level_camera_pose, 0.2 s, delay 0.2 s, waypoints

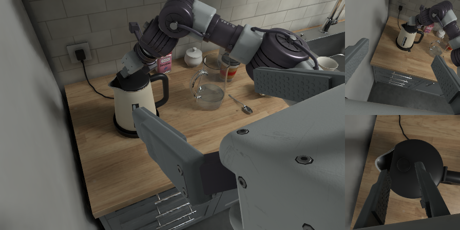R -120 486 614, -45 79 42, 68 0 73, 39. L 37 137 137, -40 51 77, 89 0 46, 104. Camera 747, 2 75 66, 100 -3 0
R470622404455579542568500573039 L509534284460551577589500546104

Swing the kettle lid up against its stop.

R467627407455579542569500573039
